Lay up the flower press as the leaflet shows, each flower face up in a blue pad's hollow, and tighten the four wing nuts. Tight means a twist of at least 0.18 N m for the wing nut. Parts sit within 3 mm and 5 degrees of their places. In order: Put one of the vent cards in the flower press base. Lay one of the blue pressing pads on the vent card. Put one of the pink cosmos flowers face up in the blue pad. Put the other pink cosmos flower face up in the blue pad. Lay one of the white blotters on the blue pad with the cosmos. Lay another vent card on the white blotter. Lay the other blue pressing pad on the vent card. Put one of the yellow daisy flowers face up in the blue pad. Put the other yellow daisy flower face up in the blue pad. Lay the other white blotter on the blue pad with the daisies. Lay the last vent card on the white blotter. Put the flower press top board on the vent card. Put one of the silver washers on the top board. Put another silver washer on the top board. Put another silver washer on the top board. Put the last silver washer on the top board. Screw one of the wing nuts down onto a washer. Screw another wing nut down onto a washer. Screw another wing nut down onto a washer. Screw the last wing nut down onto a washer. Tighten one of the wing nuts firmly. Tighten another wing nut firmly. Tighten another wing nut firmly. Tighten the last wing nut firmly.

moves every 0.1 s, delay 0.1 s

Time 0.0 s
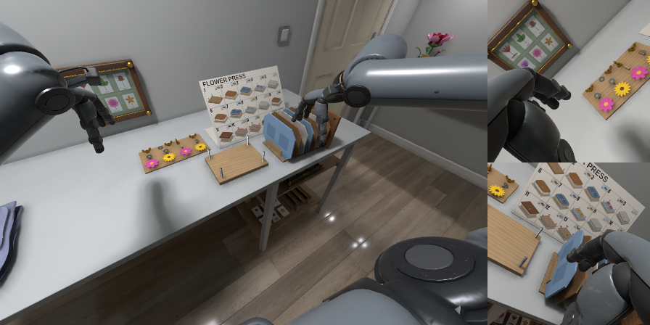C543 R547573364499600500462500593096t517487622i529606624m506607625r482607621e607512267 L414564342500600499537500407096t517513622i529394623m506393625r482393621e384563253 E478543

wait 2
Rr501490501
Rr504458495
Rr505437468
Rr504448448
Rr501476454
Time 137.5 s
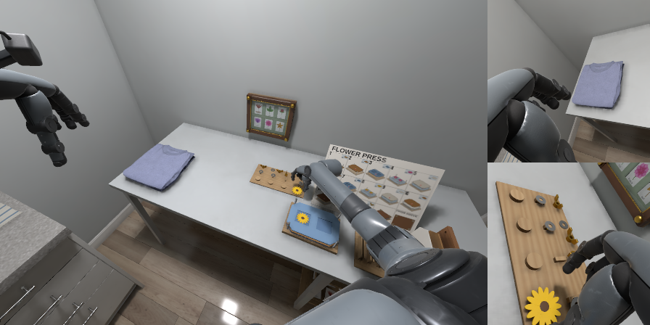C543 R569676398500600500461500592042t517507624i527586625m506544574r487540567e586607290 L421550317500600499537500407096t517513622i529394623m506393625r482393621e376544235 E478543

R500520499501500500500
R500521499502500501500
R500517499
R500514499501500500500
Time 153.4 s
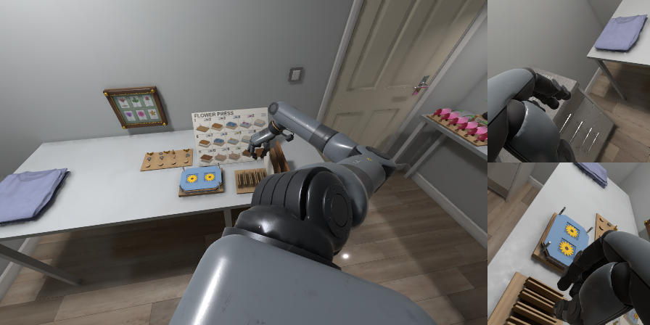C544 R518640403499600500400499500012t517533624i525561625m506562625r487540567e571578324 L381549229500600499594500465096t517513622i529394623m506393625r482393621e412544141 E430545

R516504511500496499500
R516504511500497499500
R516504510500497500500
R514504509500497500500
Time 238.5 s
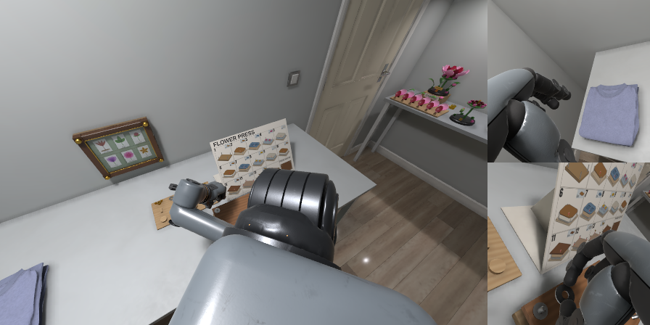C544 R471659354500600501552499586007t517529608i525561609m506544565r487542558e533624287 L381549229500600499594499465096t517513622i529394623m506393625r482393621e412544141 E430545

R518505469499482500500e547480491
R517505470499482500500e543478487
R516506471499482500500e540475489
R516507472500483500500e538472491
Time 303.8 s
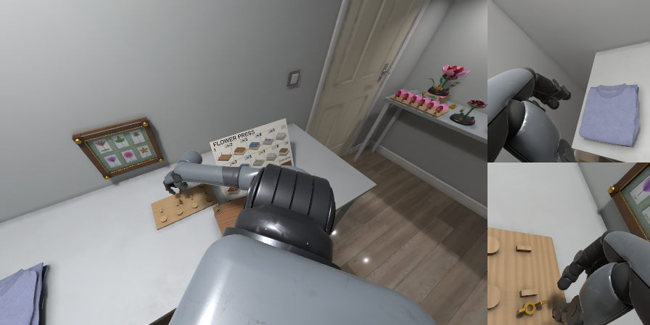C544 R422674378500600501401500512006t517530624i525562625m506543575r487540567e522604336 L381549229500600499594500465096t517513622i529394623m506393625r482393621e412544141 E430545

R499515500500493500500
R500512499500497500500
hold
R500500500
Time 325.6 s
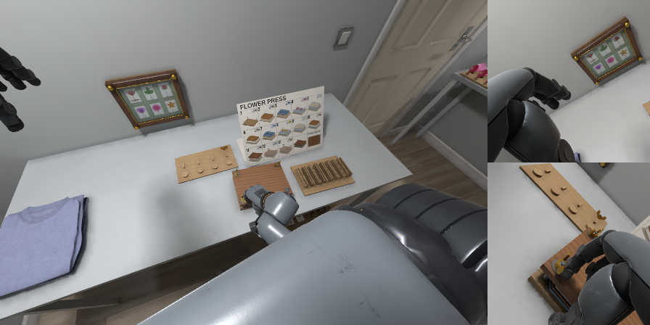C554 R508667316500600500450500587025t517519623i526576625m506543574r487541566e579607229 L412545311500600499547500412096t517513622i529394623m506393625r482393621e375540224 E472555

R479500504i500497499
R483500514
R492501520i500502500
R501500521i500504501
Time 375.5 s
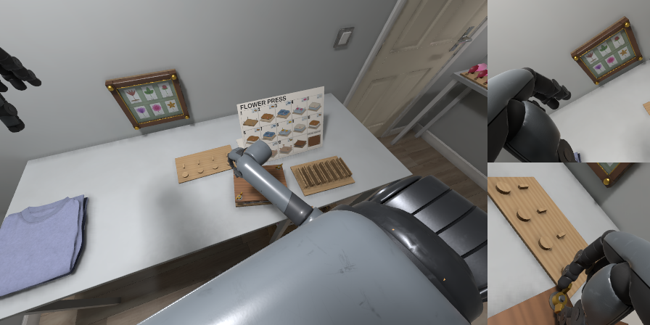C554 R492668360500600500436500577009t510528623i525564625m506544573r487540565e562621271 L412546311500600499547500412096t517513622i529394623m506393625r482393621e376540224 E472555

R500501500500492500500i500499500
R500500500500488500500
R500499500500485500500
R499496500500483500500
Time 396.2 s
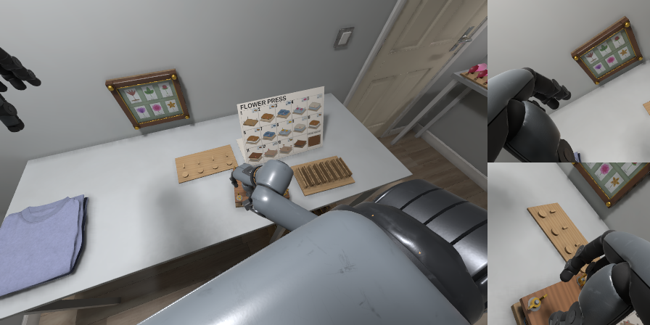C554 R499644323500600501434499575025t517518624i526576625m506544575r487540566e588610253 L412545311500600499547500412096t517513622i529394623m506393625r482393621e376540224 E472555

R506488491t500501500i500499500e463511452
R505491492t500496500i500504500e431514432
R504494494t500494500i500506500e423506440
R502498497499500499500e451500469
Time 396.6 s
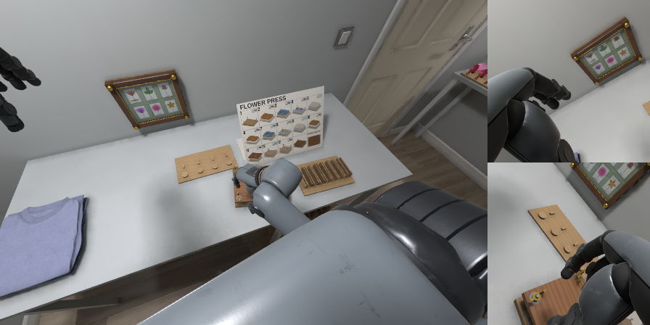C555 R502639319499600501434499575030t517515624i526578625m506544575r487540566e573613234 L412545311500600499547499412096t517513622i529394623m506393625r482393621e375540224 E472555

Re483499492
hold
hold
hold
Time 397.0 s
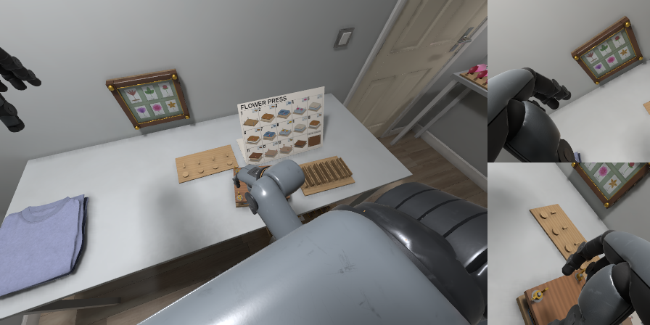C554 R503639319500600500434500575038t517509624i527584625m506544575r487540566e561613227 L412546311500600499547499412096t517513622i529394623m506393625r482393621e376540224 E472555

R499499499
hold
hold
R500500500
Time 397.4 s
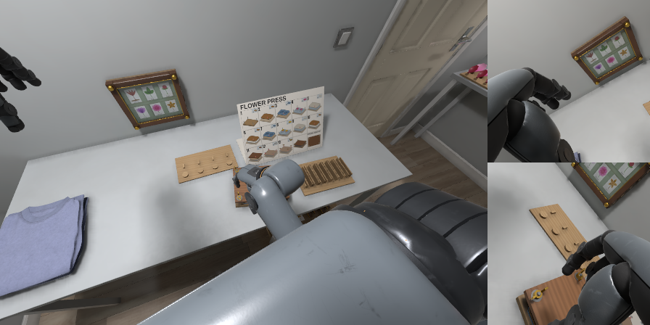C554 R503639319500600500434500575038t517509624i527584625m506544575r487540566e561613227 L412546311500600499547500412096t517513622i529394623m506393625r482393621e376540224 E472555

hold
hold
hold
hold
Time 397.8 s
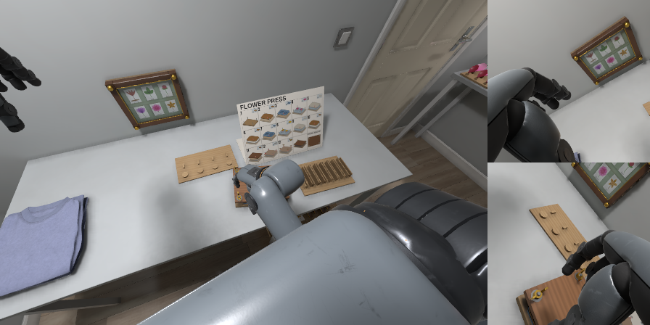C554 R503639319500600500434500575038t517509624i527584625m506544575r487540566e560613227 L412546311500600499547500412096t517513622i529394623m506393625r482393621e375540224 E472555

hold
hold
hold
hold
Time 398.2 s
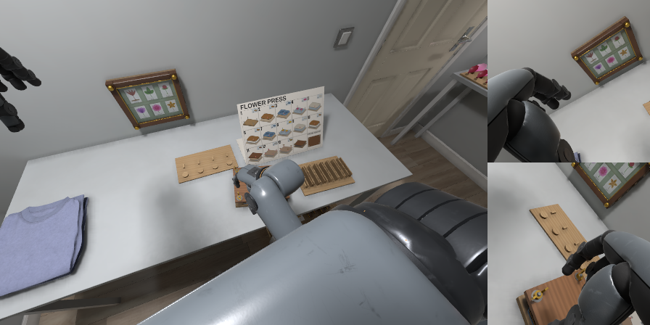C554 R503639319500600500434500575038t517509624i527584625m506544575r487540566e561613227 L412546311500600499547500412096t517513622i529394623m506393625r482393621e376540224 E472555

hold
R505503507500501500500t500503500i500497500e509502507
R512506515501503500500t501506500i500495500e519503516
R520510525501504499500t500503500i500498500e530503525
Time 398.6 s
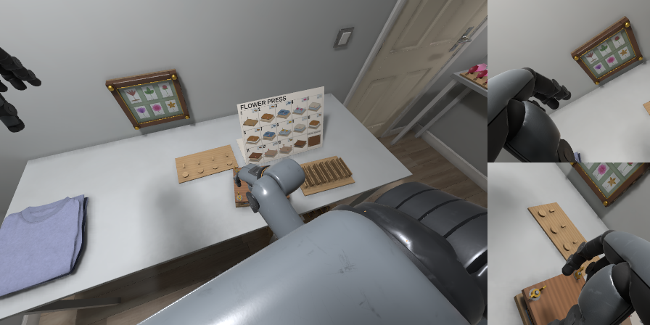C554 R504640321500600500435500576036t517510624i527583625m506544575r487540566e562614228 L412546311500600499547500412096t517513622i529394623m506393625r482393621e376540224 E472555

R526514532501506499500t500506500i500495500e536501531
R529515535501507499500t500509500i499490500e525501527
R529515535501506499500t500509500i499488500e510502519
R528516535501506499500t500509500i499488500
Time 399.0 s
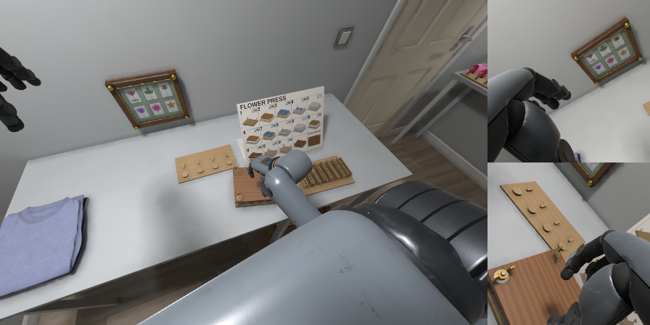C555 R515646334502600501442500581024t517518624i526574625m506544575r487540566e574614239 L412545311500600499547500412096t517513622i529394623m506393625r482393621e375540224 E472555

R527517534501507499500t500509500i500494500
R528518534501507498500t500503500i500495500
R528518534502506498500t500504500
R528518534502506499500t500503499i499495499m500500499
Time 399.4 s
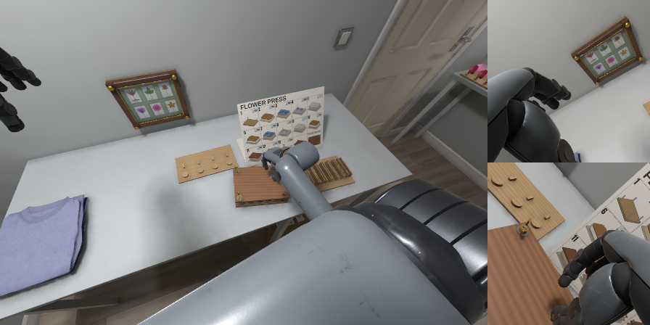C554 R528654350504600501450501587011t517526624i525565625m506544575r487540566e576616248 L412546311500600499547500412096t517513622i529394623m506393625r482393621e376540224 E472555

R526518532502506499500t500509498i499491497m500500497r500500497
R521514525501505499500t500501500i500499500m500501500r500500501
R514510517501503499500i500503501m500500501r500500501
R507505509501502499500
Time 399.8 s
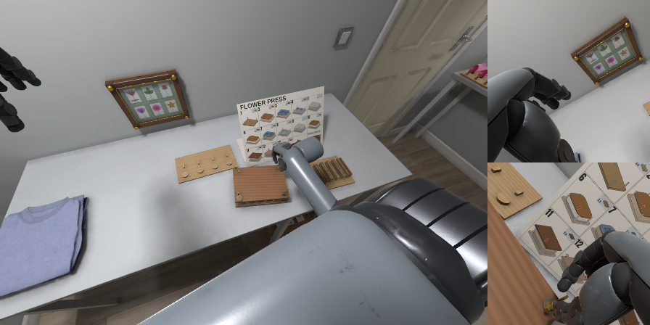C554 R538661362505600502457500590004t517531623i525560624m506544574r487540566e576617255 L412546311500600499547500412096t517513622i529394623m506393625r482393621e376540224 E472555

hold
Ri500501500
hold
hold
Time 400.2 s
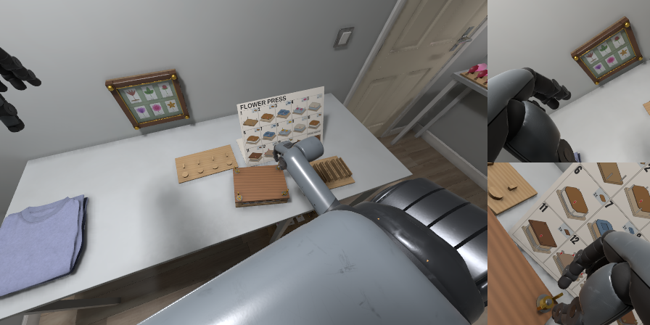C554 R539662364506600503458500591008t517529624i525563625m506544575r487540567e575617257 L412546311500600499547500412096t517513622i529394623m506393625r482393621e376540224 E472555

hold
hold
hold
R501500500
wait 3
R500507499
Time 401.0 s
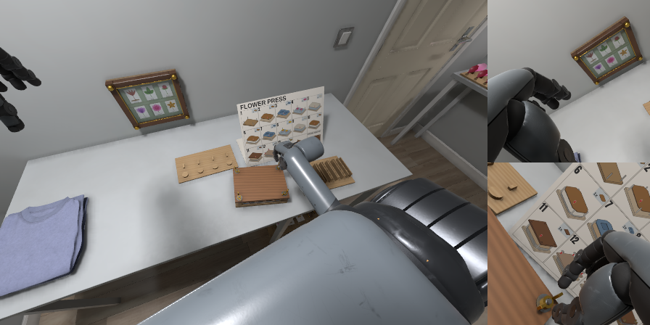C554 R539662364506600503458500591008t517529624i525564625m506544575r487540567e575617257 L412546311500600499547500412096t517513622i529394623m506393625r482393621e376540224 E472555

R500514499
R500515499
R499512500500501501500
R499507500500505501500
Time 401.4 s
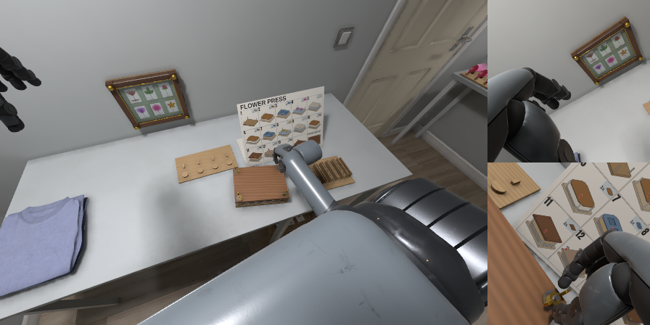C554 R539666364506600503458500591008t517529624i525564625m506544575r487540567e575618256 L412546311500600499547500412096t517513622i529394623m506393625r482393621e376540224 E472555

R500502501500509501500
R500500500499513502500
R500500500499516503500e485504495
R500500500500518503500e491502496
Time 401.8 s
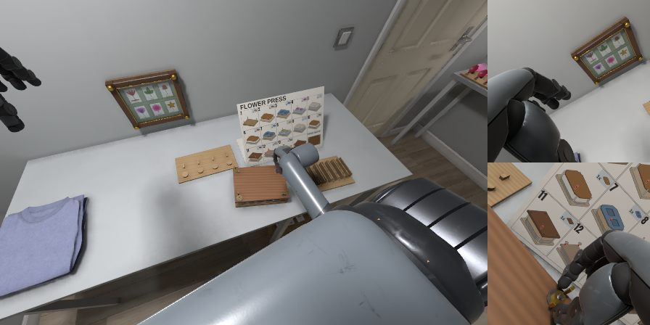C554 R539668364504600501470500596008t517529624i525564625m506544575r487540567e570619255 L412546311500600499547500412096t517513622i529394623m506393625r482393621e376540224 E472555

R500500499500518502500e495502497
R500500499500518502500t501501500e495502498
R500500499500518503500t502501500e495501499
R500500499500517503500e496500500
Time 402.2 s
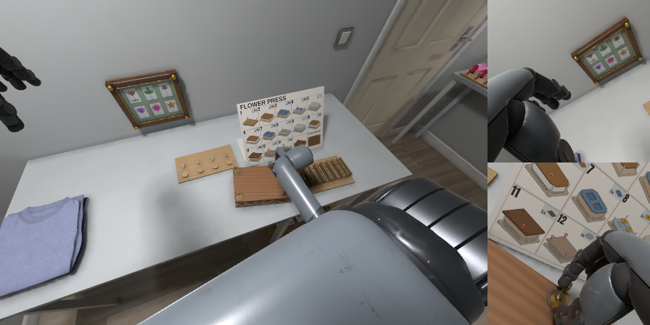C554 R539668364500600500497500600009t514528624i525564625m506544575r487541567e566620253 L412545311500600499547500412096t517513622i529394623m506393625r482393621e375540224 E472555

R500500499500518503500t505502500e496501500
R500500499501518503500t507502500e496501501
R500500500501518502500t508502500e497501502
R500500500501516502500t509501500i500499500e501500504
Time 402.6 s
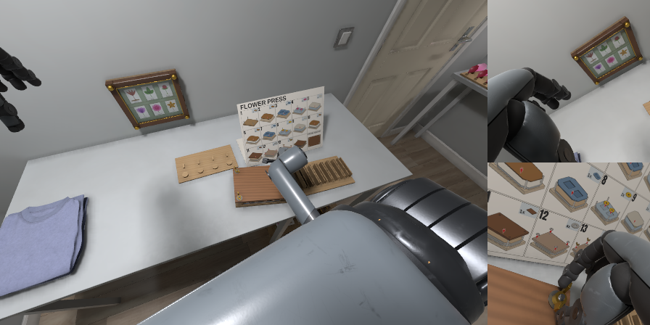C554 R539668363495600501523500597009t512529623i525564625m506544575r487540567e565620253 L412546311500600499547499412096t517513622i529394623m506393625r482393621e376540224 E472555

R500500500501512502500t510502500e504500504
R500500500500507501500t511502500
R500500500500503500500
Rt512503500
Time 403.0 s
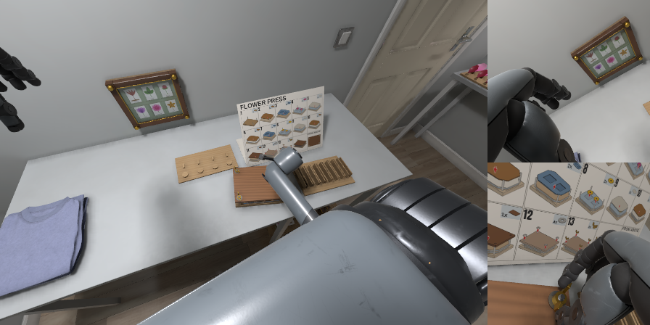C554 R539668363493600503539500592009t513528623i525564625m506544575r487541567e566620255 L412545311500600499547500412096t517513622i529394623m506393625r482393621e376540224 E472555

Rt512503500i500498499
hold
R499500501500497500500t512503500
R499500501501493500500t513503500i500498500
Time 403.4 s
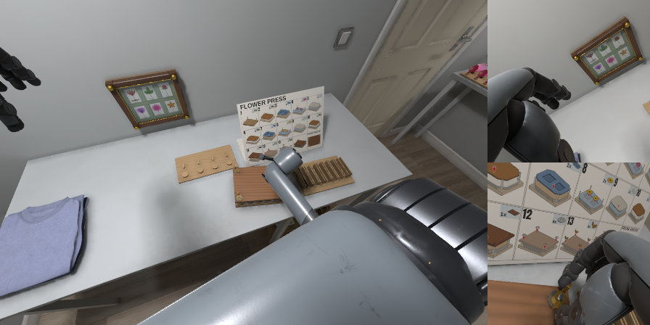C554 R539668363493600503539500592009t514528623i525564625m506544575r487541567e566620255 L412545311500600499547500412096t517513622i529394623m506393625r482393621e376540224 E472555

R499499501501488500500
R498498501501484500500t512504500
R498494502501482500500t510504499
R498488502501482499500t508504499e527489505
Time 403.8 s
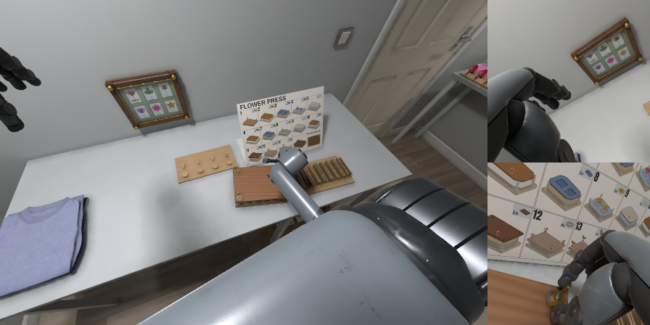C554 R539668363493600503521498598009t520528624i525564625m506544575r487540567e572618255 L412545311500600499547500412096t517513622i529394623m506393625r482393621e375540224 E472555

R499474501501486498500t505504499i500497499e526488507
R499462499500490498500t504502499i500499499
R500462493498495496500t494496500i500504500
R501464488497499495500t491495500i500504500
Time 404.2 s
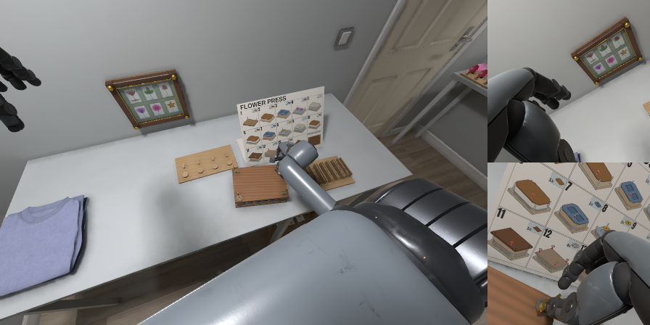C554 R539658364495600503499497600005t526531623i525562625m506544575r487541567e583614257 L412546311500600499547499412096t517513622i529394623m506393625r482393621e376540224 E472555

R502464478498500496500t492490500i501508500
R502465469t495496500i500503500
R502470470t498493500i501507500
R502478478t499490500i501510500
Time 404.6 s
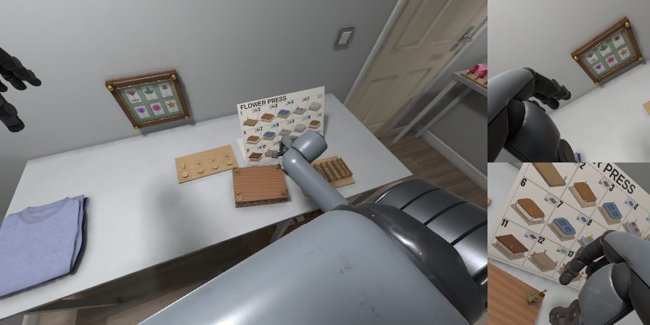C555 R540642354500600501497499600017t518523623i526570625m506544575r487541567e587611253 L412546311500600499547499412096t517513622i529394623m506393625r482393621e376540224 E472555

R501489489t500486500i501514500
hold
hold
hold
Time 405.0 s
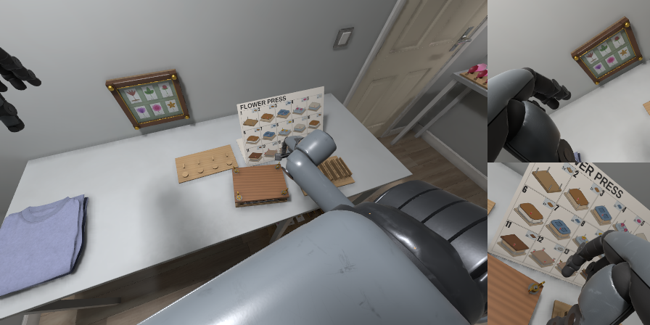C554 R540636349500600501497499600035t517511624i527582625m506544575r487541567e588610250 L412545311500600499547500412096t517513622i529394623m506393625r482393621e376540224 E472555

hold
hold
hold
hold
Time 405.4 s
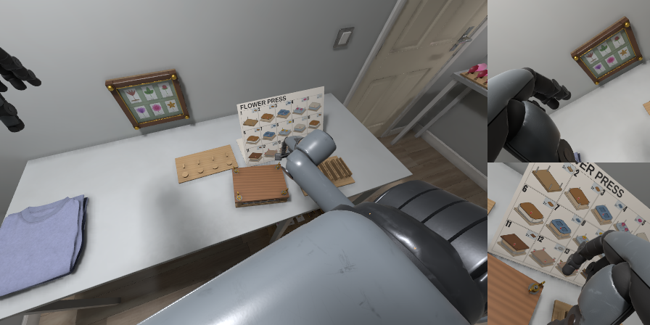C554 R540636349500600500498500600038t517509623i527584625m506544575r487541567e588610250 L412546311500600499547500412096t517513622i529394623m506393625r482393621e376540224 E472555

hold
hold
hold
hold
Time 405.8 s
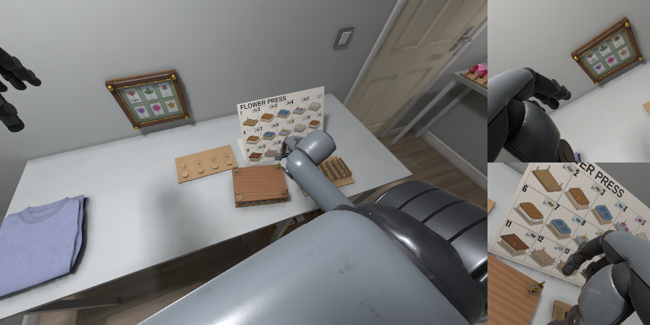C554 R540636349500600500498500600038t517509623i527584625m506544575r487541567e588610250 L412546311500600499547499412096t517513622i529394623m506393625r482393621e376540224 E472555

hold
hold
hold
hold
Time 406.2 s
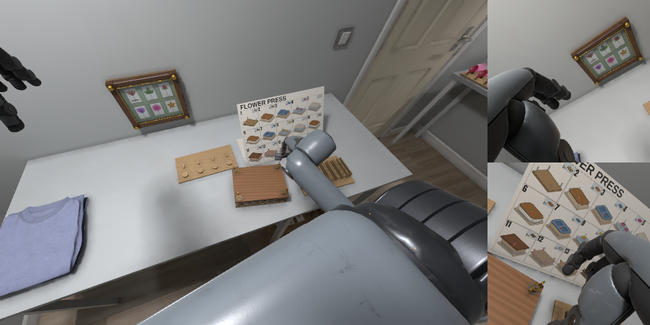C554 R540636349500600500498500600038t517509623i527584625m506544575r487541567e588610250 L412546311500600499547500412096t517513622i529394623m506393625r482393621e376540224 E472555

hold
hold
